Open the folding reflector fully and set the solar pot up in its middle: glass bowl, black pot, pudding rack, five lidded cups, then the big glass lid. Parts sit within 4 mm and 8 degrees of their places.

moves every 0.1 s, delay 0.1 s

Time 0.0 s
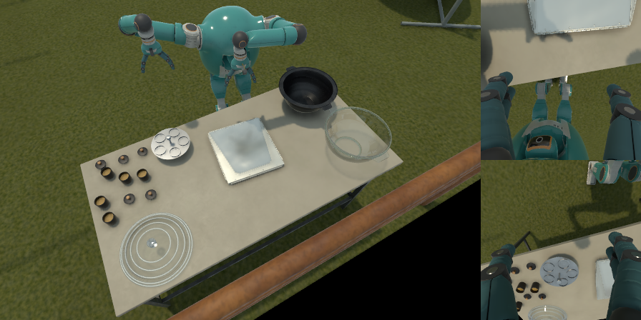C559 R395722521499600501597500524126t500425646i512574647m488574647e355698573 L499735512500600500403500477126t500575645i512426647m488426647e568689539

hold
R500498500 L500498500
R500492501e500491502 L500492500e499499498
R500485501499500500500e500484504 L500484501e499495498
R500480501e500481502 L500478501499500500500e498489500
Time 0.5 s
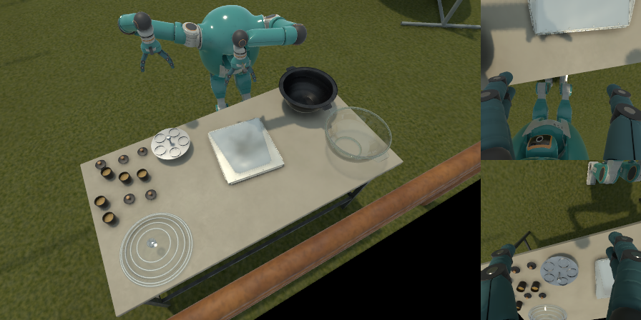C559 R395719521499600501597500524126t500425646i512574647m488574647e355697573 L499732512500600500403500477126t500575645i512426647m488426647e568689539

R500476501e500483498 L500475500e497485501
R500474501499500499500e500481500 L499474500e497482502
R499476503498500499500e498481505 L499479501e498482503
R499475504497500499500e498480506 L500480501e498481504
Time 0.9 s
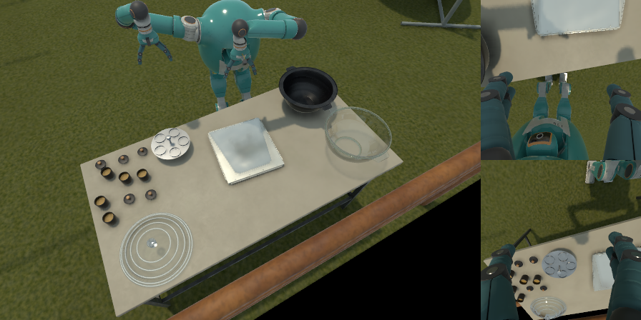C559 R395708522500600499597500524126t500425646i512574647m488574647e355688574 L499721512500600499403500477126t500575645i512426647m488426647e566683540

R500478501499500500500e500479501 L500478500499500500500e498480505
R500481500e500480499 L500480500e498481505
R499474503498500500500e499478505 L500479500e498479506
R499473503e499477506 L500479501e497478507
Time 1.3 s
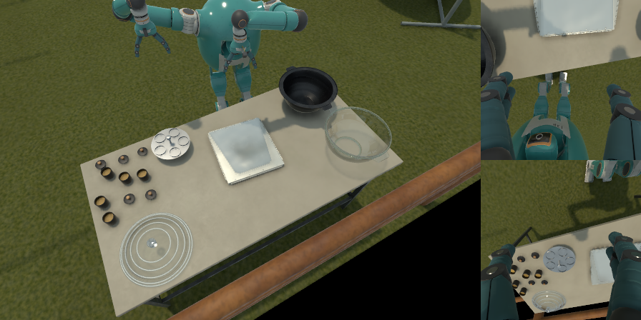C559 R394696523501600496597500524126t500425646i512574647m488574647e355677576 L499710512500600498403499477126t500575645i512426647m488426647e565671542

R500484498502500500500e501480498 L500481501e497480507
R501491495504500501500e502482494 L500483500e497482507
R501488496e501482496 L501484499e496482508
R501484498e501479500 L501484500e495481511
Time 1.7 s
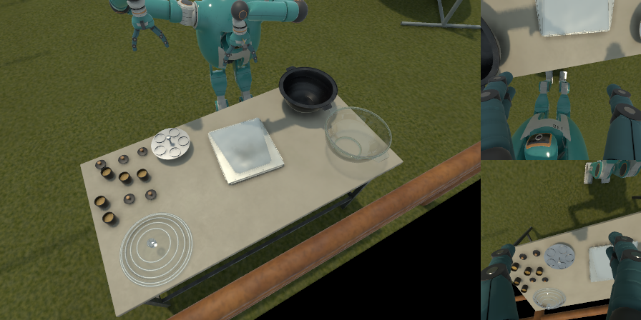C559 R394690522500600499597500524126t500425646i512574647m488574647e355670575 L499703512500600498403499477126t500575645i512426647m488426647e564665545

R501486499501500500500e501475504 L500487500e494481513
R501495498e502482503 L500497498501500500500e495491508
R501502497502500501500 L501505497502500500500e497502501
R500504497
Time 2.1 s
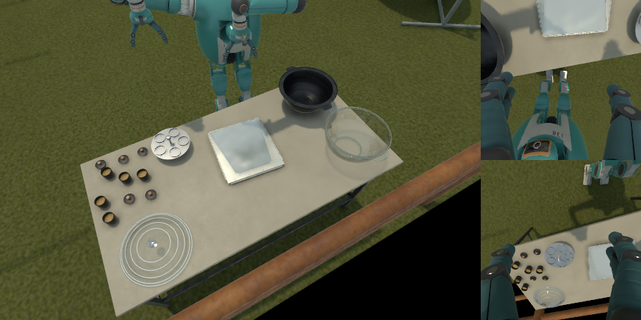C559 R395686522500600500597500524126t500425646i512574647m488574647e356661576 L499699512500600500403500477126t500575645i512426647m488426647e562657550

hold
hold
hold
hold
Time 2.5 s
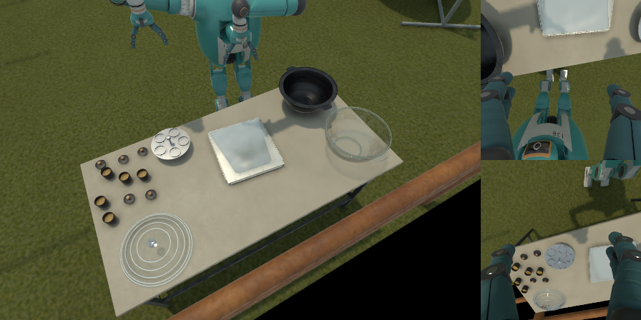C559 R395686521499600501597500524126t500425646i512574647m488574647e356661575 L499700512500600500403500477126t500575645i512426647m488426647e562659549

hold
hold
hold
hold
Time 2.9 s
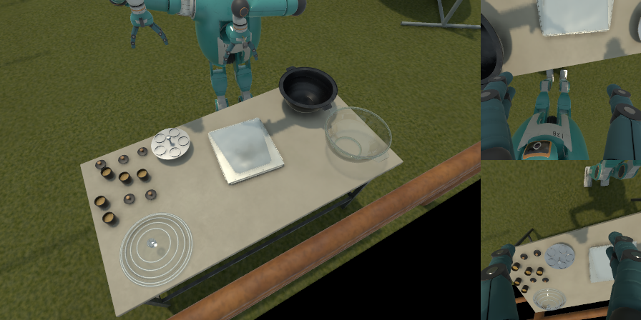C559 R395686521499600501597500524126t500425646i512574647m488574647e356661575 L499700512500600500403500477126t500575645i512426647m488426647e562659549

hold
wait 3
Rt500506500i500494500m500494500 L506503499500500501500t500494500i500506500m500506500
Rt500512500i500488500m500488500 L514508497500501501500t500488500i500512500m500512500
Ri500489500m500489500 L528515495500502502500t500488500i500512500m500512500
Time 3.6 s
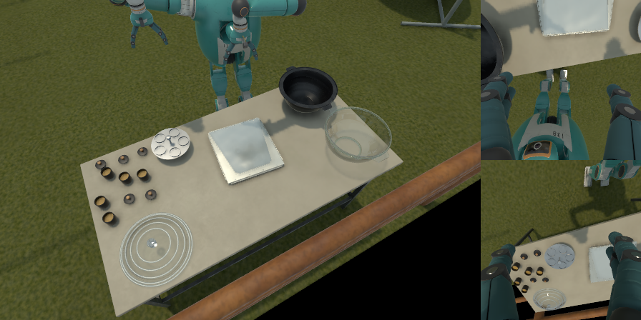C559 R395686521499600501597500524126t500426646i512572647m488572647e356661575 L500701512499600500403499477126t500574646i512427647m488427647e563659549

Rt500510499i500490499m500490499 L539520494499503503500t500490500i500511500m500511500
Rt500507500i500489500m500489500 L547525492499504504500t500493500i500511500m500511500
Rt500506500i500489500m500489500 L551528492499505504500t500495500i500511500m500511500
Rt500505500i500488500m500488500 L552529491499505504500t500495500i500511500m500511500
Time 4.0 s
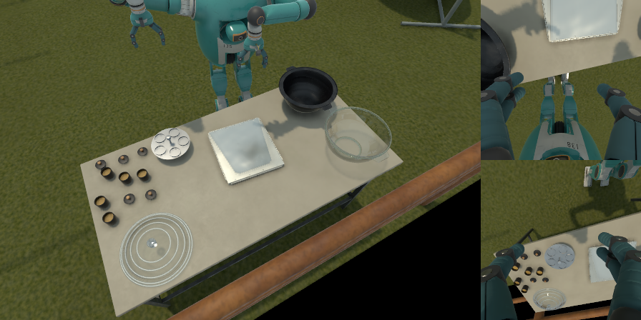C559 R395686521499600501597500524098t500441646i512556647m488556647e356661575 L519711508494600499402494482098t500559646i512444647m488444647e583669554

Rt500506500i500489500m500489500 L552528491500504504500t500494499i500511498m500511498
Rt500507500i500489500m500489500 L553528491500504504500t500492499i500511494m500511494
Rt500508500i500488500m500488500 L553529491499504504500t500492500i500512489m500512489
Rt500509500i500488500m500488500 L552529491499504504500t500491499i500513486m500513486
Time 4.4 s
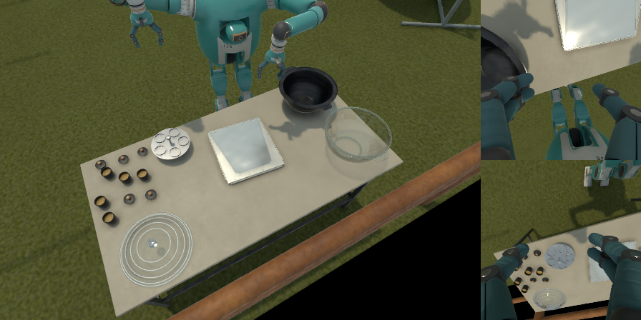C559 R395686521499600501597500524081t500447646i512545647m488545647e356661575 L539722504488599499401488488079t500553645i512456645m488456645e594676560

R500500500t500509500i500488500m500488500 L552528491499504504500t500491495i500511489m500511489
Rt500509500i500488500m500488500 L548526492499504504500t500491492i500509494m500509494
Rt500509500i500488500m500488500 L542523493499504503500t500491489i500503498m500503498
Rt500511500i500487500m500487500 L531517495499503502500t500488488i500503499m500503499
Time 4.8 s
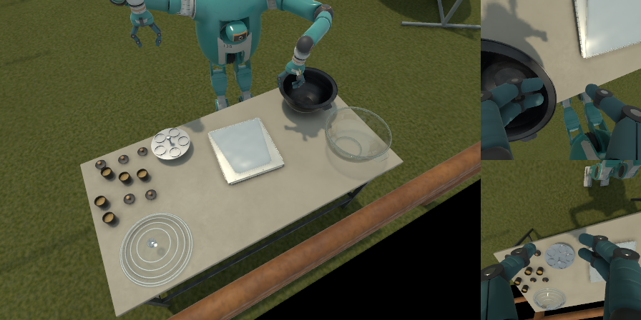C559 R395686521499600501597500524054t500458646i512529647m488529647e356661575 L563736500481598499402481495052t500540640i512472631m488472631e604685569

Rt500512500i500487500m500487500 L519510497t500490492
Rt500512500i500487500m500487500 L508505499500501500500t500493497i500501500m500501500
Rt500513500i500494500m500494500 L502501499t500501504i500504499m500504499
Rt500513500i500494500m500494500 L500500500500500500500t500506503i500501500m500501500
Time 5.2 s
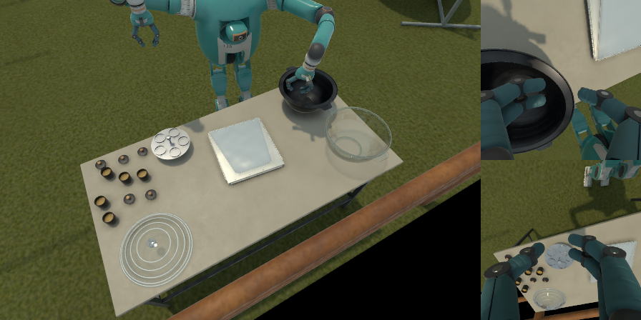C559 R395686521499600501597500524029t500470646i512516647m488516647e356661575 L571740498479598499402479498039t500529630i512473630m488473630e605687570

Rt500513500 Lt500500498
Rt500503499i500496499m500496499
Rt500502499i500499499m500499499
Rt500503499i500498499m500498499 Lt500497499
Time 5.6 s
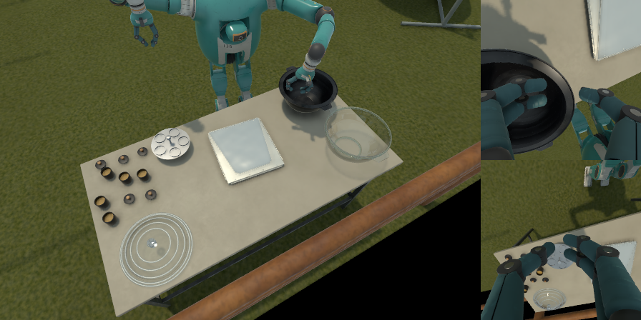C559 R395686521499600501597500524010t500484646i512511647m488511647e356661575 L571740498479598499402479498039t500531631i512475630m488475630e605687570

R498501500499499500500t500511497i500494498m500494498
R497502499t500516494i500490496m500490496 Lt500498500
R496503499499499500500t500499501i500502501m500502501
R495504498499498499500t500497503i500505502m500505502
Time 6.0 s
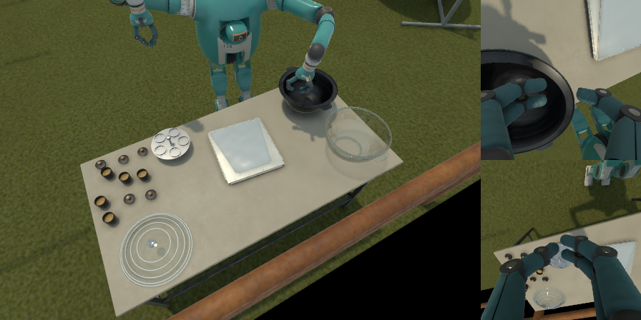C559 R394687521499600500597501525000t500492643i512506645m488506645e356661575 L571740498479598499402479498037t500528630i512475630m488475630e605687570

R494505498499497499500
R493506498498496500500
R492508498498496500500e495507505
R490510497498495499500e494511505
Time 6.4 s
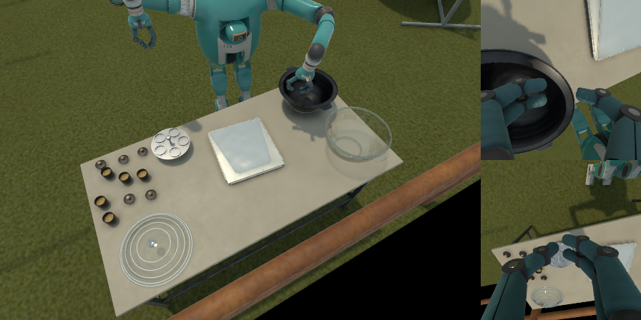C559 R391690520500600498595501530004t500489646i512510647m488510647e354663578 L571740498479598499402479498036t500528630i512475630m488475630e605687570

R490511496498494499500e495510505
R490512496498494499500e494511506
R491514496498493499500e494512506
R491516495497492498500e494513506
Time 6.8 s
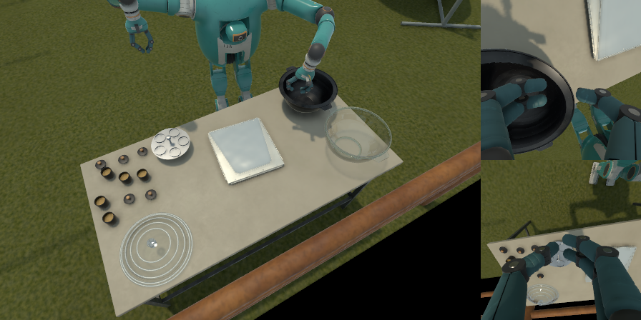C559 R387695518502600495592500538005t500489646i512510647m488510647e352668580 L571740498479598499402479498036t500528630i512475630m488475630e605687570

R492520494497491498500e494517505
R493521493497490498500e495518503
R495524492497489498500e495521502
R499525492497487497500e496521500
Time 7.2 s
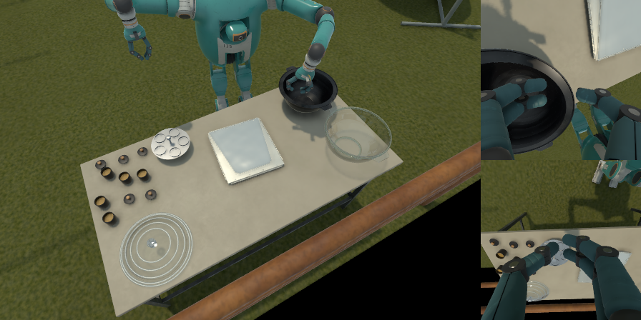C559 R384703516506600492587499549005t500489646i512510647m488510647e350674582 L570740498479598499402479497036t500528630i512475630m488475630e605687570

R502527491497486497500e497522498
R505530490497485497500e498525495
R510531489497483497500e499527492
R515531487496482496500e501527491 Le500499500
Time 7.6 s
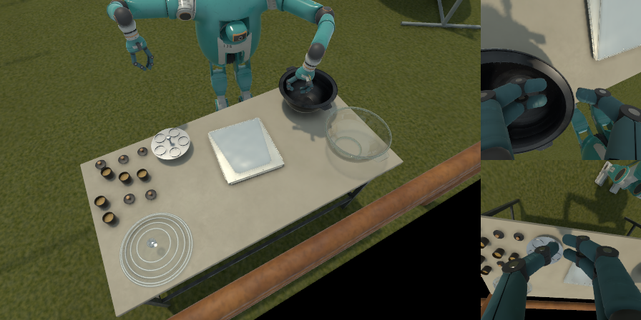C559 R384715512512599490575498567005t500489646i512510647m488510647e348684581 L571740498479598499402479498036t500528630i512475630m488475630e605687570

R520532487496481496500e503528489
R526531486495479496500e505528486
R532528484494478495500e508528482
R537524482493477494500e511525478
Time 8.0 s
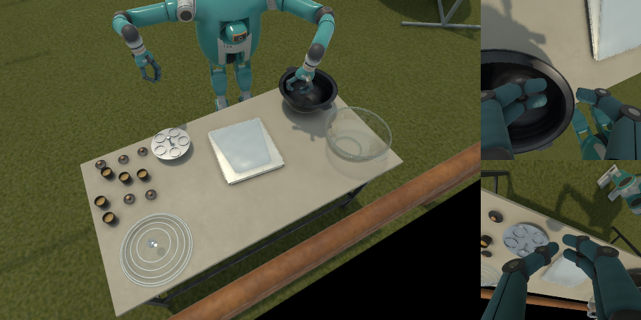C559 R395730505523597489547499588005t500489646i512510647m488510647e351698574 L571740498479598499402479498036t500528630i512475630m488475630e605686570

R541522480493477493500e512523477
R545517478492477493500
R549513478491477493500
R552510480490477493500e519515471
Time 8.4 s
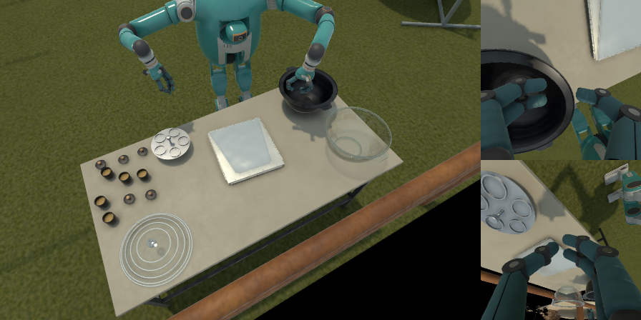C559 R412739497535593489518505598005t500489646i512510647m488510647e355705565 L570740498479598499402479498036t500528630i512475630m488475630e605687570

R554507482489477494500e520509471
R556505484489476495500e523507470
R557502487488476496500e525503470
R558501490488476497500e526500470
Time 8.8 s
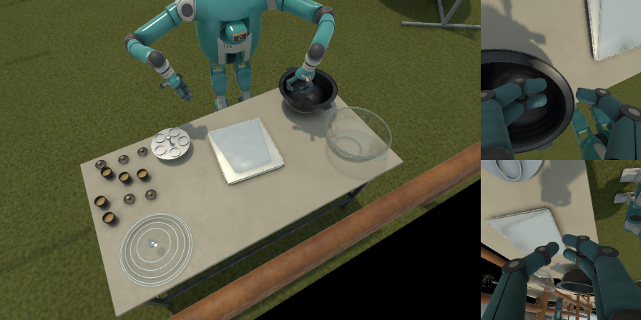C559 R436742488546588490483520596005t500489646i512510647m488510647e365710551 L571739498479598499402479498036t500528630i512475630m488475630e605686570

R556500493487476498500e527497470 L500501500
R555498495487476499500e527494472
R554496497487477500500e528491473
R551495499486478501500e528488475
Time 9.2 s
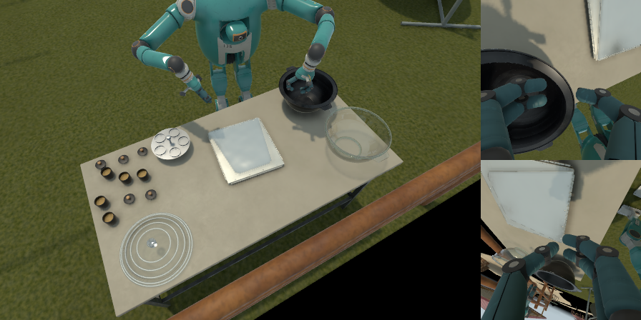C559 R462742484552585493450538578005t500489646i512510647m488510647e377709537 L571740498479598499402479497036t500528630i512475630m488475630e605687570

R548496501486478501500e527486478
R544495502486479501500e527484480
R540496503487480502500e526483482
R537497504487481503500e526482484
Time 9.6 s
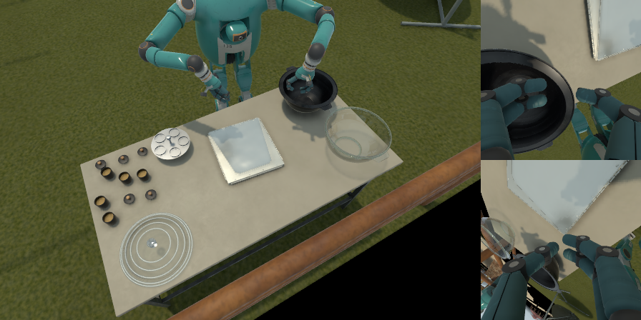C559 R485740484553585493425550543005t500489646i512510647m488510647e392701525 L571740498479598499402479498036t500528630i512475630m488475630e605687570

R534495504487482504500e525481486
R530495503487483504500e523480489
R526497504488485504500e521481490
R522496503489486503500e518482492
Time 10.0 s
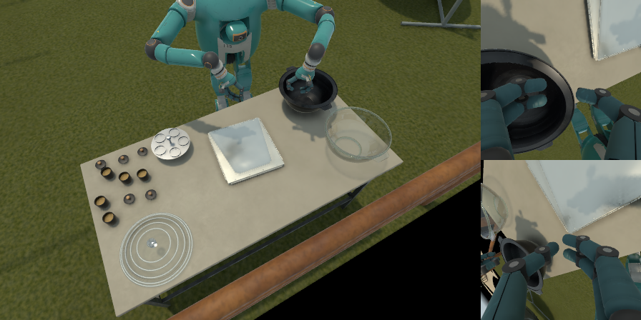C559 R498739485550586491415551515005t500489646i512510647m488510647e401695520 L571740498479598499402479498036t500528630i512475630m488475630e605687570

R519498503490487503500e517484494
R517496501491489503500e516483496
R515497501492490503500e515484497
R511499501493491504500e512488497
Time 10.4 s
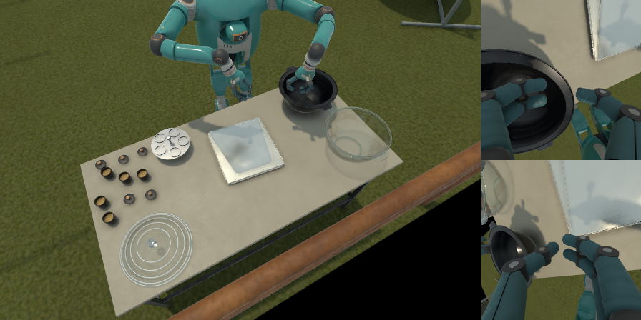C559 R508737486547587487412546487005t500489646i512510647m488510647e410685517 L571739498479598499402479498036t500528630i512475630m488475630e605686570

R509498501493493503500e510490498
R507498500495494502500e508491499
R505497500496496501500e506492499
R503500500497497501500e504496499
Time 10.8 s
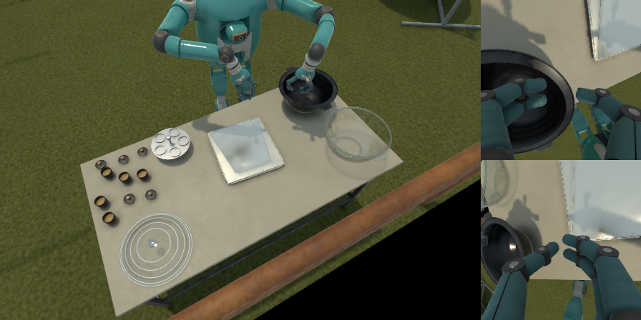C559 R512736486545588484412541475005t500489646i512510647m488510647e413682517 L571739498479598499402479498036t500528630i512475630m488475630e605686570

R502501500
hold
hold
hold
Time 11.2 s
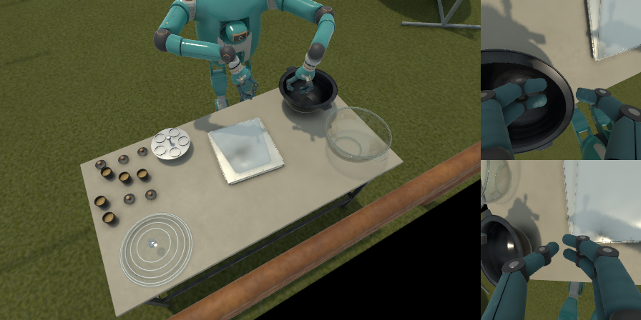C559 R512736486545588483413539471005t500489646i512510647m488510647e414681516 L571740498479598499402479498036t500528630i512475630m488475630e605686570

B501499500
B503496501
B506492503
B509488504
R499500499 B511484505
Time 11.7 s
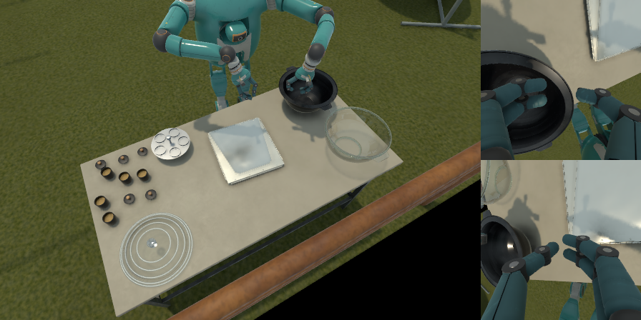C559 R512736485545588483413539471005t500489646i512510647m488510647e413681514 L570740497479598499402479497036t500528630i512475630m488475630e604687569

B513480506
B516477508
B519474509
B521471509
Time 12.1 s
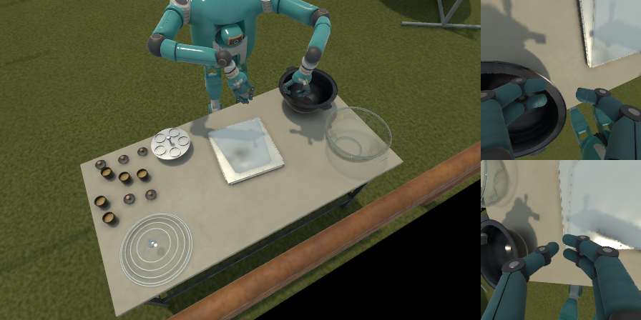C559 R507736476545588484413539469005t500489646i512510647m488510647e407681502 L565740490479598498402479495036t500528630i512475630m488475630e596687562

B523469510
B524467511
B525465511
B526464511
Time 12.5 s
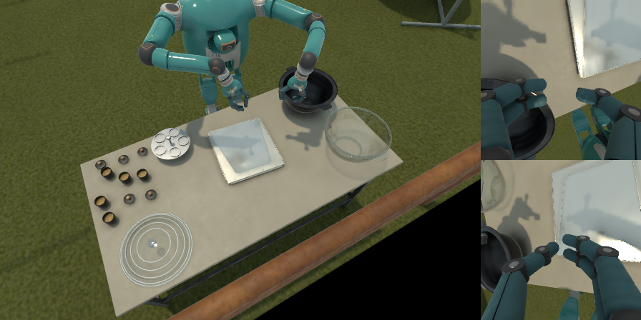C559 R501736465546588485414539467005t500489646i512510647m488510647e401681490 L558740481479598498403479492036t500528630i512475630m488475630e589687554

B526464512
B527462513
B527463512
B527463512
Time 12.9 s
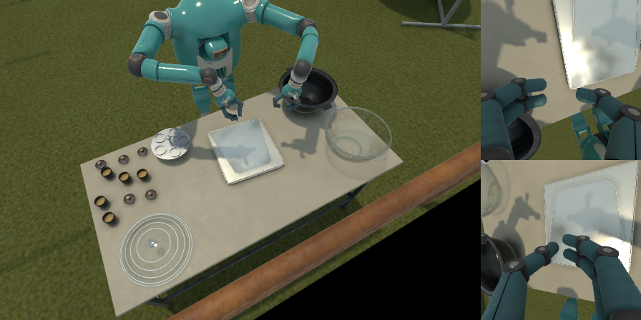C559 R494736451546588487416539464005t500489646i512510647m488510647e393681472 L551740468479598497403479489036t500528630i512475630m488475630e579687543

B526464512
B525465511
B524467511
B522469510
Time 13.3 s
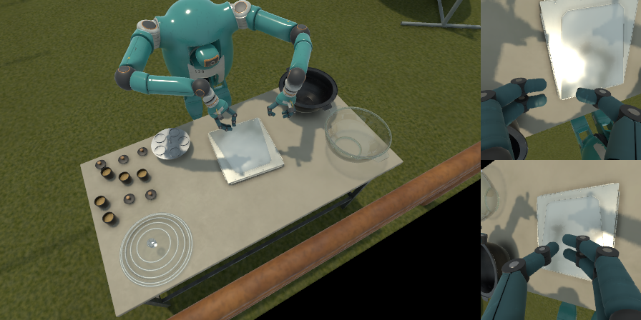C559 R487736436547588489417539461005t500489646i512510647m488510647e386681454 L543740455479598496403479485036t500528630i512475630m488475630e569687531

B520471509
B519474508
B517477508
B514481507
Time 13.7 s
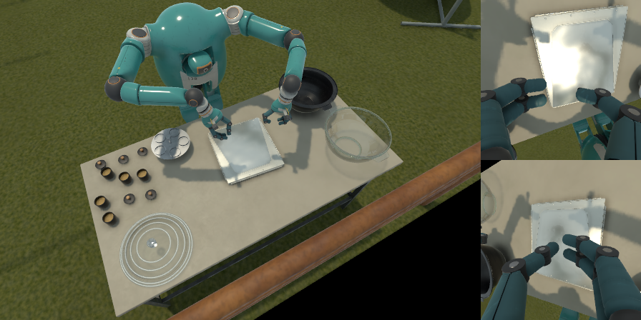C559 R482736424547588490418539458005t500489646i512510647m488510647e380681439 L537740445480598496404479482036t500528630i512475630m488475630e561687521

B511484505
B509488504
B506492503
B503496501
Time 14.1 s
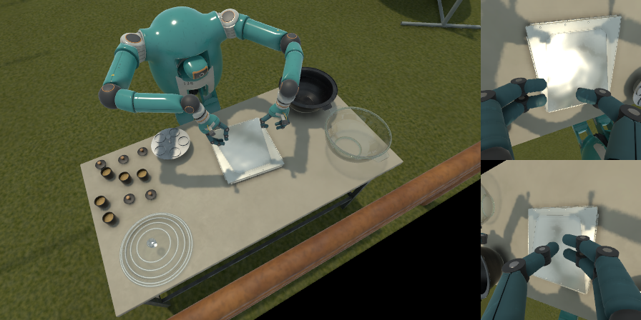C559 R480736417547588491419539457005t500489646i512510647m488510647e378681429 L535740439480598496404479481036t500528630i512475630m488475630e556687515

hold
hold
R500508500 L500508500
R500519498 L500519498
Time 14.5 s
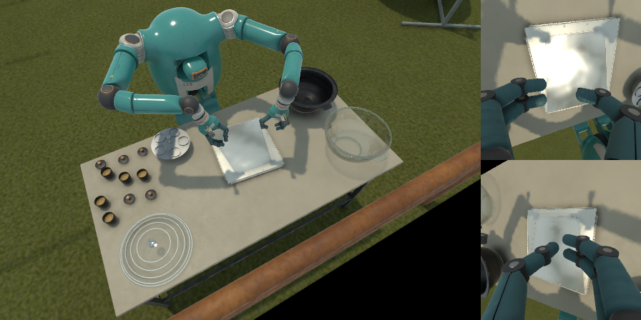C559 R479736416547588491419539457005t500489646i512510647m488510647e377681429 L534740438480598495404479481036t500528630i512475630m488475630e556687515

R499535496 L500536497
R499547495 L500548496
R499554495 L499555496
R499552496 L500553496
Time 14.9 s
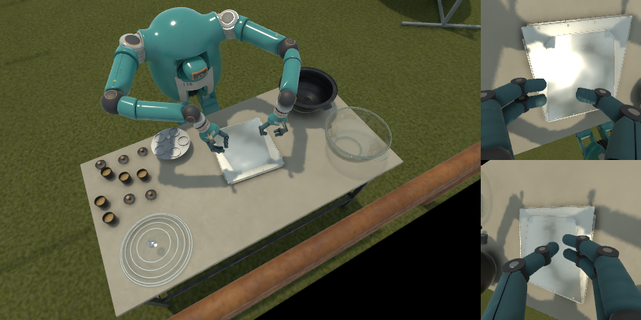C559 R479750415547588491419539457005t500489646i512510647m488510647e378689429 L534754437479598496404479481036t500528630i512475630m488475630e555694514

R499539497 L500539497
R500524498 L500524499
R500511499 L500511500
hold
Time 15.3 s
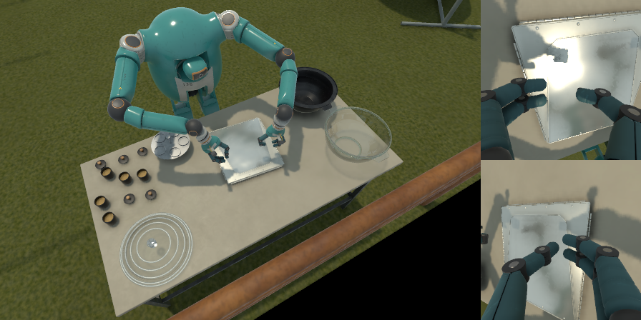C559 R479767414547588491419539457005t500489646i512510647m488510647e379698430 L534772436479598496404479481036t500528630i512475630m488475630e552702512

hold
R500508500 L500510500
R500518500 L501520500
R501531500500500501500 L501530500500501500500
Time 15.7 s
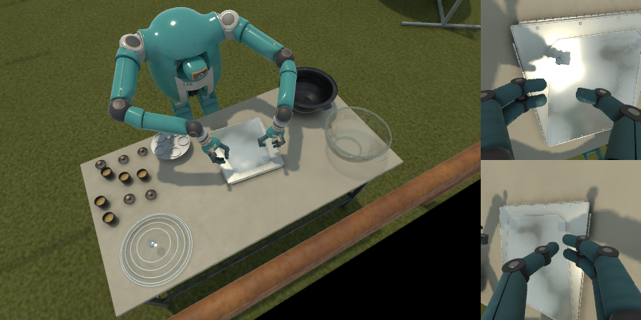C559 R479771414547588491419539456005t500489646i512510647m488510647e380701430 L534776436479598495404479480036t500528630i512475630m488475630e552705512

R502537499499499501500e510517504 L502533499
R502534501 L501529500
R501523500 L499518499
R500516500 L497510499
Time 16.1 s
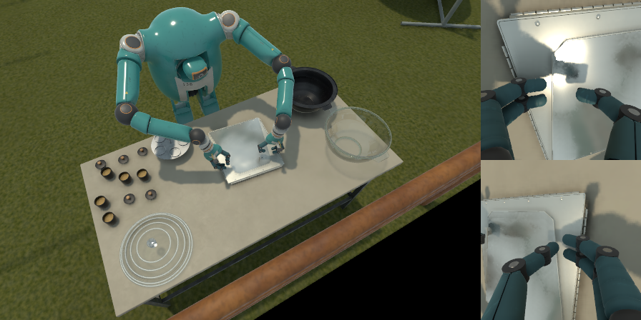C559 R479784414546588491419538455005t500489646i512510647m488510647e383707431 L535787435479598496404479481036t500528630i512475630m488475630e549710510

R500511500 L495505499
R500508500 L492502499
R500507500 L491501498
R500506501500500501500m500504502 L492500498
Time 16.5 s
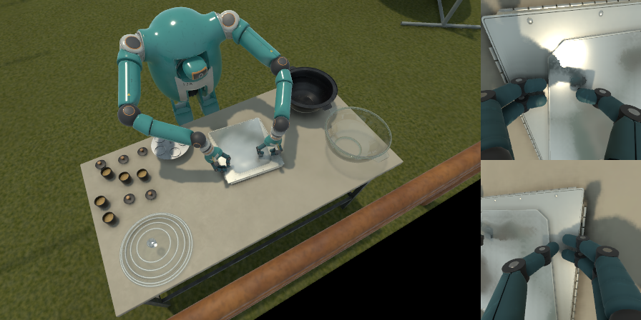C559 R479788413546588491419538455003t500489646i512510647m488507645e384710432 L533790435480598495404479481036t500528630i512475630m488475630e548712510

Rm500506503 L494499498500500501500
Rm500508504 L495498498499500502500
Rm500509504 L496495499498500503500
Rm500511505 L497491499496501506500i500503500m500503500
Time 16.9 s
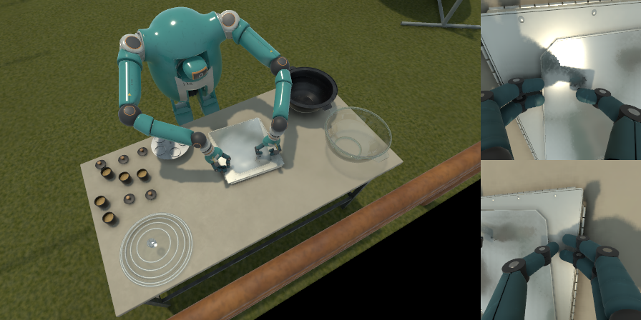C559 R479789413546588491419537455002t500489646i512510647m488505644e384710432 L531790435479598495404478481039t500528630i512472631m488472631e548712510

Rm500512505 L497487500494501509500i500504499m500504499
Rm500513506 L498484500492501511500i500506499m500505499
Rm500514506 L497481501490501513500i500507498m500506498
Rm500515506 L498480502490502514500m500507498
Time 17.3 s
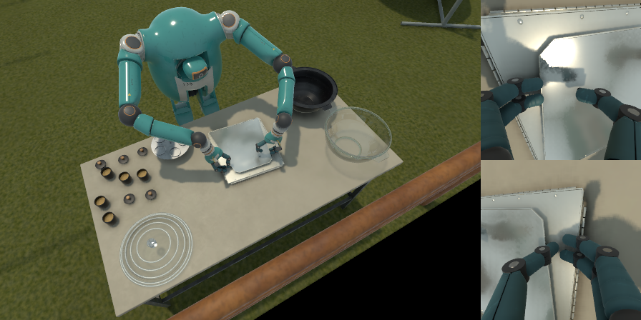C559 R480789413546588491419537455002t500489646i512510647m488506644e384710432 L531784435466593486408464485040t500528630i512470632m488470632e553712518

Rm500515506 L498481502490502513500i500508497
Rm500516506 L497488501494502508500i500508497m500508497
Rm500517506 Li500508497
Rm500518506 Lm500507498
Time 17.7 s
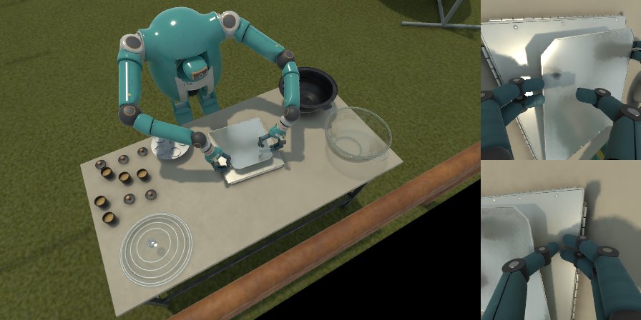C559 R480789413546588491419537455003t500489646i512510647m488507645e384710432 L532778436454586477414451491038t500528630i512472631m488472631e556713523

Li500508498m500507498
Rm500519506 L496498498t500505500i500502498m500502498
R498508500 L502496500i500501499
R498509500m500520507 L508496502500500500500t500504500i500500499m500500499
Rm500521507 L510502502i500497501m500497501
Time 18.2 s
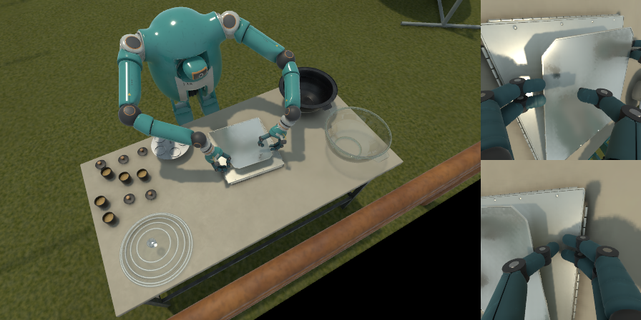C559 R480788414546588491419538455003t500489646i512510647m488507645e384710432 L532777436452585477414450492040t500531630i512474629m488474629e556713523

Rm500522507 L505509500i500496501m500495501
Rm500523507 L500513497i500496501
L496512496m500497501
Rm500524507 L489506496
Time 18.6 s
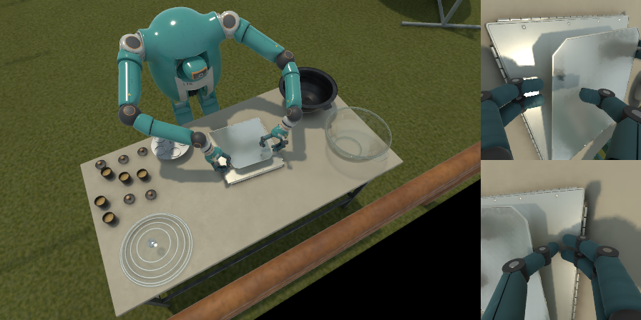C559 R480788413546588491419538455003t500489646i512510647m488507645e384710432 L534780437453585477414450491044t500532630i512471630m488471630e555714523

Rm500525508 L482499497498501499500
Rm500526508 L481486509493503498500
L484476526488506496500
Rt500499500m500528507 L486473539485509495500
